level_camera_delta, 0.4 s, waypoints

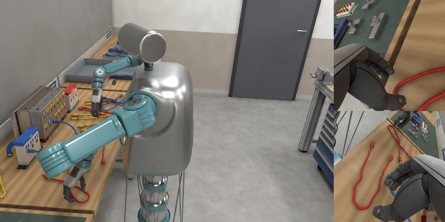R -355 763 1457, 1 100 5, -14 5 -99, 45, tips 15 17 125, 21 77 126, 4 77 125. L -342 876 932, 8 99 12, 57 -14 81, 45, tips 15 -16 125, 21 -77 125, 4 -77 125. Base. Camera 919, 2 45 89, 100 -4 0

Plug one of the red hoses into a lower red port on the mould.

R500500500500500500499t500499500i500500500m500500500 L497386502491500506499t500501500i500500500m500500500
